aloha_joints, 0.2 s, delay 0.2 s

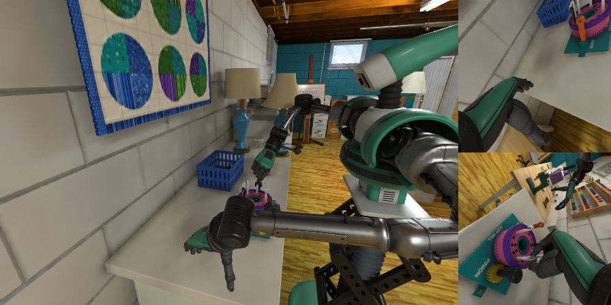R joints 103 42 -112 121 71 -32 -9, 416 11 139, 40 2 -91, 0 100 2, 1, tips 15 35 124, 16 57 125, 7 45 62, -10 42 56, -22 42 51. L joints 30 90 -36 92 116 -54 -48, 445 456 136, 0 1 -100, -77 63 1, 96, tips 15 17 120, 21 -111 122, 4 -112 123, -12 -112 118, -28 -109 99. Torso joints 355. Base. Camera 303 800 548, 28 -90 -34, -96 -29 -1
[0.527, 1.576, -0.631, 1.609, 2.024, -0.947, -0.832, 1.00, 0.015, 0.017, 0.120, 0.021, -0.111, 0.122, 0.004, -0.112, 0.123, -0.012, -0.112, 0.118, -0.028, -0.109, 0.099, 1.800, 0.739, -1.954, 2.109, 1.235, -0.550, -0.149, 0.01, 0.015, 0.035, 0.124, 0.016, 0.057, 0.125, 0.007, 0.045, 0.062, -0.010, 0.042, 0.056, -0.022, 0.042, 0.051, 0.355, 0.000, 0.000, 0.000]

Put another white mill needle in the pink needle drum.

[0.527, 1.576, -0.631, 1.609, 2.024, -0.948, -0.832, 1.00, 0.015, 0.017, 0.120, 0.021, -0.111, 0.122, 0.004, -0.111, 0.123, -0.013, -0.112, 0.119, -0.028, -0.109, 0.099, 1.806, 0.742, -1.951, 2.111, 1.247, -0.554, -0.156, 0.04, 0.015, 0.034, 0.124, 0.016, 0.058, 0.125, 0.007, 0.045, 0.062, -0.011, 0.043, 0.056, -0.021, 0.042, 0.051, 0.355, 0.000, 0.000, 0.000]
